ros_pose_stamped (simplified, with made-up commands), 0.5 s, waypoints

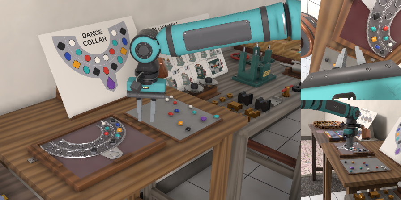R 734 197 899, 0 1 -100, 94 35 0, 26. Camera 255 1126 1450, 40 -81 -43, -89 -45 1
pose: {position: {x: 0.7335, y: 0.1973, z: 0.8987}, orientation: {x: -0.568, y: -0.823, z: -0.004, w: 0.003}}
gripper: {position: 0.0260}

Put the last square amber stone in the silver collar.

pose: {position: {x: 0.6729, y: 0.0803, z: 0.8691}, orientation: {x: -0.594, y: -0.804, z: 0.001, w: 0.000}}
